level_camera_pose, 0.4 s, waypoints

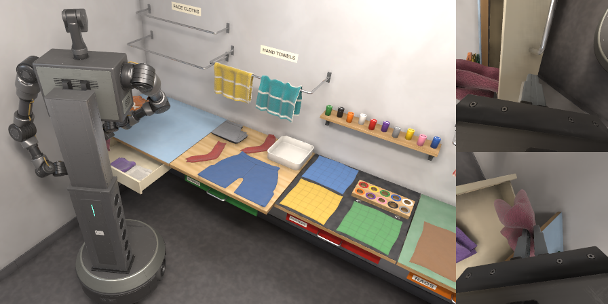R -748 1253 1836, -56 67 50, -55 -74 38, 9. L -791 1403 1685, 56 50 66, -30 86 -41, 0. Base. Camera 2112, 2 60 80, 100 -3 0
R313813709444567550445426538009 L302851671556550566470586459000 B500500500

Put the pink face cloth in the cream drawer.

R303825715444566550445426538007 L302851671556550566470586459001
